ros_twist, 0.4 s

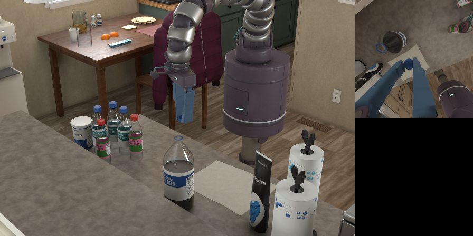R 614 132 307, -2 1 -100, -30 -95 -1, 30. Camera 1734 1262 1105, -62 -64 -45, -71 70 -1

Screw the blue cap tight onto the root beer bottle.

twist: {linear: {x: 0.092, y: 0.066, z: 0.041}, angular: {x: 0.03, y: -0.01, z: 0.69}}
gripper: {position: 0.000}
